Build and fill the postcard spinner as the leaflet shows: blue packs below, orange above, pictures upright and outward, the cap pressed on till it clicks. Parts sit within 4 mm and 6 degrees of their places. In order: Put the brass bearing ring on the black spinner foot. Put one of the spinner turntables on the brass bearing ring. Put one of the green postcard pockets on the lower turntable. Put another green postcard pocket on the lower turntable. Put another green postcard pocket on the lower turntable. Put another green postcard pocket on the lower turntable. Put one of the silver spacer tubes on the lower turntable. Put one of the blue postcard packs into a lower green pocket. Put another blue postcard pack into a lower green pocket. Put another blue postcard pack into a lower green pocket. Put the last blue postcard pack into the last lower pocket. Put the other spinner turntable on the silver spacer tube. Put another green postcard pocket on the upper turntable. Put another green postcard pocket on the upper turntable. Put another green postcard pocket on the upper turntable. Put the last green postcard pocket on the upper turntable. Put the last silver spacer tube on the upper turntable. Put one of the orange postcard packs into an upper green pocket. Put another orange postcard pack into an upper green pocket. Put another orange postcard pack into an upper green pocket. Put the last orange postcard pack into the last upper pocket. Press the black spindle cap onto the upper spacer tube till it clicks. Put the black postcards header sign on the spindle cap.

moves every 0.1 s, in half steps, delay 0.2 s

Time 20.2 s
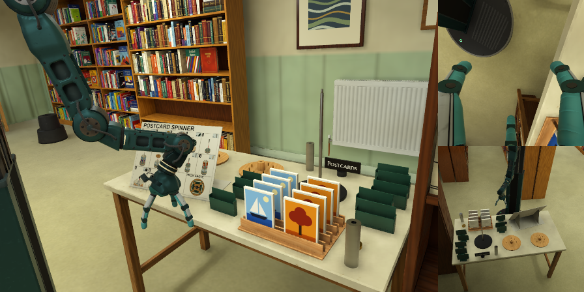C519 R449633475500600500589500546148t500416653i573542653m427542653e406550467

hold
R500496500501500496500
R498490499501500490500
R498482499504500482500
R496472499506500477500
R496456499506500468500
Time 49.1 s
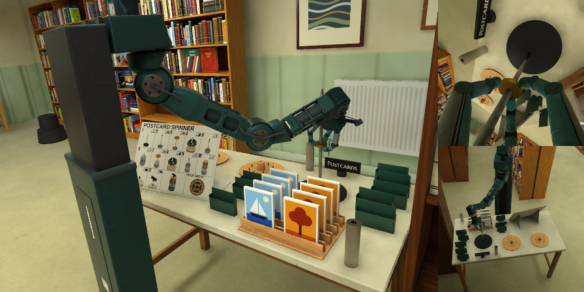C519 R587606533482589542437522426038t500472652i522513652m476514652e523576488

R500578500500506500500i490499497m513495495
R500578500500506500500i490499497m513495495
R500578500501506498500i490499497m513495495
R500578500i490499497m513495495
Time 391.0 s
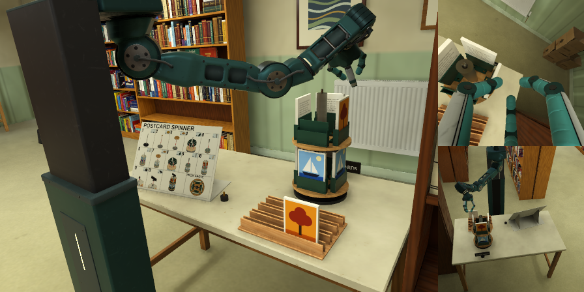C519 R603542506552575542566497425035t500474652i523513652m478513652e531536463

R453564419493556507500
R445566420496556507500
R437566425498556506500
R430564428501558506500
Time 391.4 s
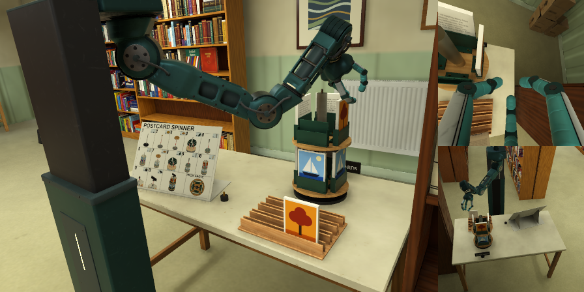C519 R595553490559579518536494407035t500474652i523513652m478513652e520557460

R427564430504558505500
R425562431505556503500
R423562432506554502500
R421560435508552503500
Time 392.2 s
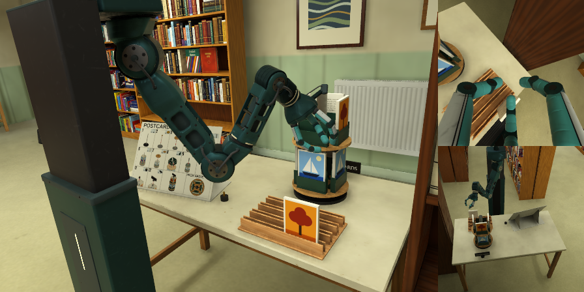C519 R561582459551583478457502410035t500474652i523513652m478513652e484587456

R441572463500526507500
R457568474500518507500
R476554486
R489538495501504503500
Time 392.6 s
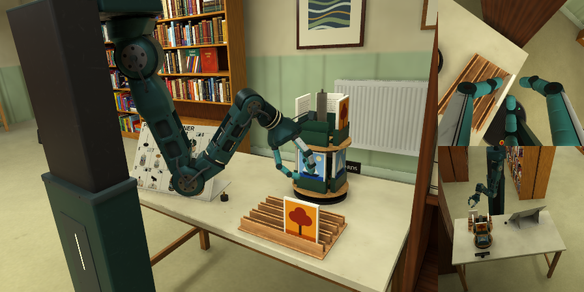C519 R548596450541586470440501420035t500474652i523513652m478513652e466592455

R497520498
R500506500500500500500
hold
hold
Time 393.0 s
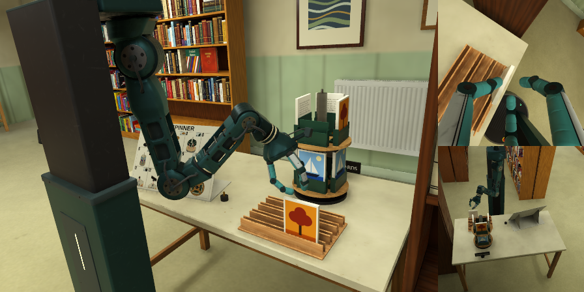C519 R546602450539587470439500421035t500474652i523513652m478513652e461593455

R503516502500502500500
R505534503
R502554504
R499562502
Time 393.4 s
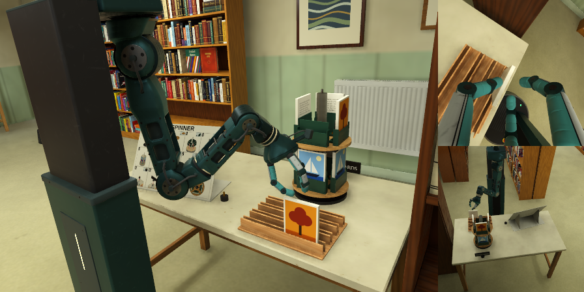C519 R547605450539587469438500421035t500474652i523513652m478513652e459593455

R498556499
R500544500t500503500i498499500m502499500
R500530500t500505500i496498500m504498500
R500522500t500505500
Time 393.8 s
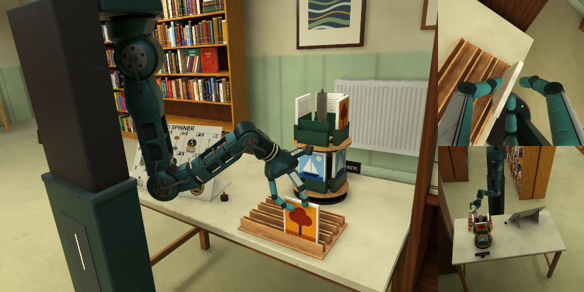C519 R547616450539587469438500422034t500474652i523513652m478513652e453594456

R500512500t500505500i496498500m504498500
Rt500505500i496498500m504498500
Rt500505500i496498500m504498500
Rt500505500i496498500m504498500
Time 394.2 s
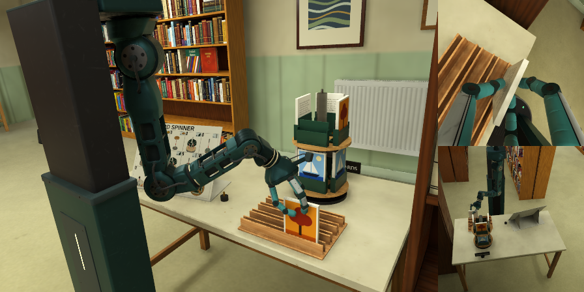C519 R547619450539587469438500421022t500482652i518510652m483510652e452594456

Rt500505500i496498500m504498500
Rt500501500i496498500m504498500
Ri496497500m499500500
Rt500499499i495497499
Ri495497499
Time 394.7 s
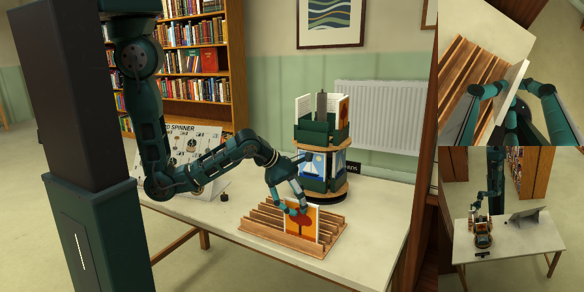C519 R547619450539587469438500421016t500483653i513507653m485509653e452594456

Ri495497500
Rt500502499i499499499m501499499
Rt500508497i493496496m508495496
Rt500514494i487492491m515491492
Rt500517492i482489488m518490489
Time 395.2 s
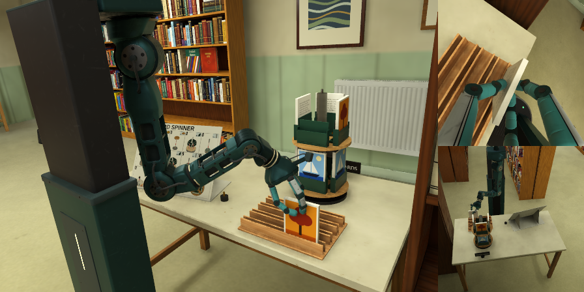C519 R547619450539587469438500421013t500483653i511506653m486508652e452594456

R500496500m513492492
R500482500i486491490m510494494
R500464500i485491490m512493493
R500440500
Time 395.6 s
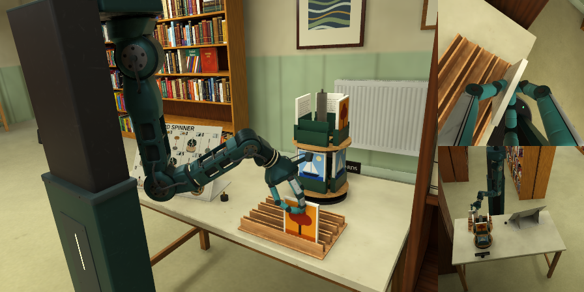C519 R547617450540587469438500421006t500483653i507504651m492504649e452594456

R499422502
R501404510497500498500
R502394523493498496500
R503394545492498494500
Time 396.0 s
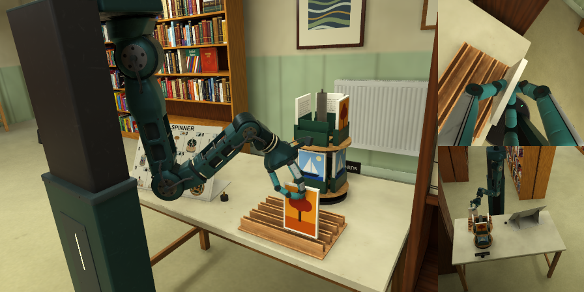C519 R547600452541586468438500421005t500483653i507504650m493504649e460593456

R506398567491498492500
R514408584493498493500
R520414593493498496500
R526420594495498497500
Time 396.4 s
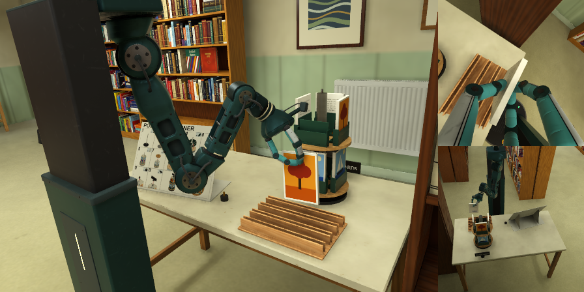C519 R549581463546582464440499420005t500483653i507504650m493504649e476589462

R528424595498498496500
R531426595501500496500
R532428596502500494500
R533428599502500494500
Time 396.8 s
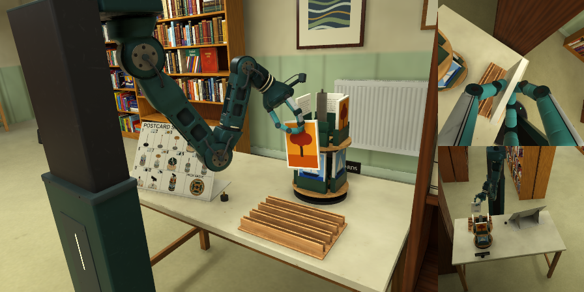C519 R555565483548580463440499420005t500483653i507504650m493504649e492579478

R533428599503500495500
R535428595504502493500
R536432594503502492500
R534442583502502494500
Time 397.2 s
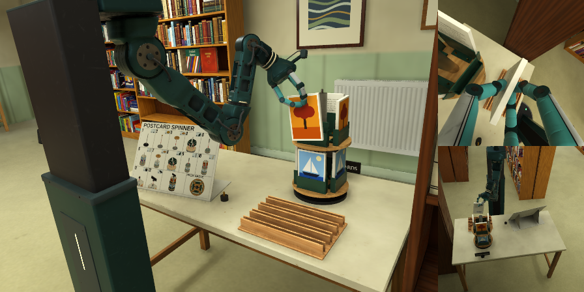C519 R562550504550578464439502421005t500483653i507504650m493504649e501565494

R530456570502502494500
R525470550502502494500
R517482533501502496500
R509492516
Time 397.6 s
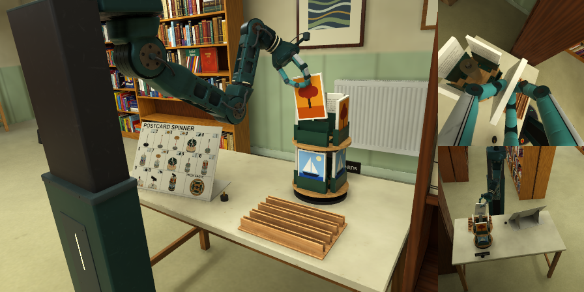C519 R569540519552577463438505422005t500483653i507504650m493504649e503554504

hold
hold
hold
R499510497
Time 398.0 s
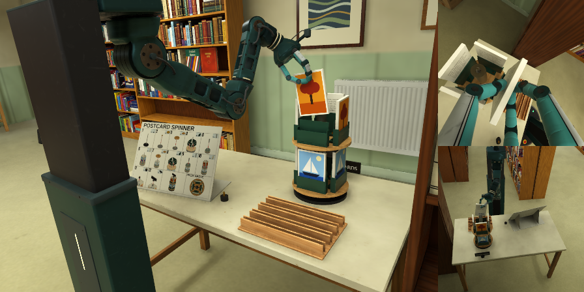C519 R570539521553576463437506422005t500483653i507504650m493504649e503553506

R498522496
R499530497
R502530501499500497500
R502530504
